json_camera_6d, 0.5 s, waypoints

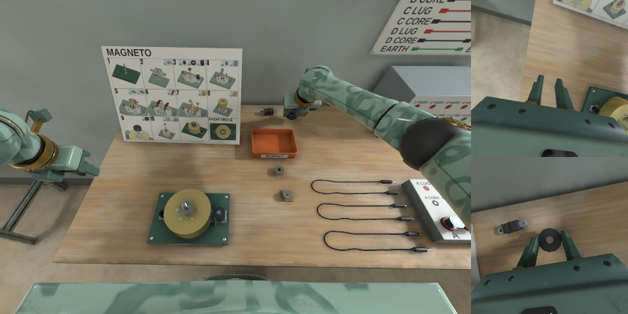R 216 -166 719, -1 17 99, 100 -3 2, 44. L -378 37 485, 0 33 94, 100 0 0, 24. Base. Head 0 55. Camera 539, 0 -57 -82
{"right": {"position": [0.216, -0.166, 0.719], "rotation": [-0.034, -0.986, 0.166, 0.999, -0.031, 0.019], "gripper": 0.044}, "left": {"position": [-0.378, 0.037, 0.485], "rotation": [0.005, -0.944, 0.331, 1.000, 0.004, -0.003], "gripper": 0.024}, "base": [0.000, 0.000, 0.000], "head": [0.000, 0.962]}

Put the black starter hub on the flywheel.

{"right": {"position": [0.125, -0.112, 0.615], "rotation": [-0.430, -0.896, 0.110, 0.881, -0.390, 0.268], "gripper": 0.034}, "left": {"position": [-0.379, 0.037, 0.484], "rotation": [0.005, -0.944, 0.331, 1.000, 0.004, -0.003], "gripper": 0.024}, "base": [0.000, 0.000, 0.000], "head": [0.001, 0.961]}
